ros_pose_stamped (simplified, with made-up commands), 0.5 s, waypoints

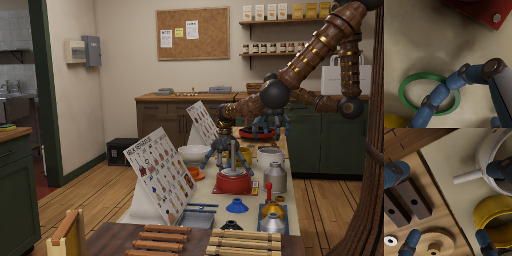R 400 -351 920, -1 0 -100, 93 36 -1, 148, tips 0 -84 179, 84 0 179, 0 84 179, -83 0 179. L 607 -70 797, 0 0 -100, 33 94 0, 1, tips 0 10 162, 132 0 169, 0 -11 162, -127 0 171. Base. Camera 382 1612 1337, 22 -96 -19, -98 -22 -3
right_pose: {position: {x: 0.3996, y: -0.3508, z: 0.9198}, orientation: {x: -0.567, y: -0.824, z: 0.002, w: 0.003}}
right_gripper: {position: 0.1483}
right_thumb: {thumb_x: 0.0000, thumb_y: -0.0841, thumb_z: 0.1791}
right_index: {index_x: 0.0840, index_y: 0.0001, index_z: 0.1789}
right_middle: {middle_x: 0.0002, middle_y: 0.0838, middle_z: 0.1792}
right_ring: {ring_x: -0.0832, ring_y: 0.0002, ring_z: 0.1789}
left_pose: {position: {x: 0.6070, y: -0.0700, z: 0.7970}, orientation: {x: -0.166, y: -0.986, z: 0.000, w: 0.002}}
left_gripper: {position: 0.0012}
left_thumb: {thumb_x: 0.0000, thumb_y: 0.0100, thumb_z: 0.1619}
left_index: {index_x: 0.1316, index_y: 0.0001, index_z: 0.1693}
left_middle: {middle_x: -0.0002, middle_y: -0.0107, middle_z: 0.1620}
left_ring: {ring_x: -0.1274, ring_y: 0.0001, ring_z: 0.1713}
base: {forward: 0.0000, left: 0.0000, turn_left: 0.000}

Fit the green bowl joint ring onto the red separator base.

right_pose: {position: {x: 0.4005, y: -0.3498, z: 0.9204}, orientation: {x: -0.567, y: -0.824, z: 0.002, w: 0.003}}
right_gripper: {position: 0.1489}
right_thumb: {thumb_x: 0.0000, thumb_y: -0.0836, thumb_z: 0.1788}
right_index: {index_x: 0.0841, index_y: 0.0001, index_z: 0.1788}
right_middle: {middle_x: 0.0002, middle_y: 0.0836, middle_z: 0.1792}
right_ring: {ring_x: -0.0837, ring_y: 0.0002, ring_z: 0.1786}
left_pose: {position: {x: 0.6070, y: -0.0700, z: 0.8050}, orientation: {x: -0.166, y: -0.986, z: 0.000, w: 0.001}}
left_gripper: {position: 0.0000}
left_thumb: {thumb_x: 0.0000, thumb_y: 0.0091, thumb_z: 0.1619}
left_index: {index_x: 0.1373, index_y: 0.0001, index_z: 0.1651}
left_middle: {middle_x: -0.0001, middle_y: -0.0087, middle_z: 0.1610}
left_ring: {ring_x: -0.1295, ring_y: 0.0001, ring_z: 0.1697}
base: {forward: 0.0003, left: 0.0003, turn_left: 0.001}
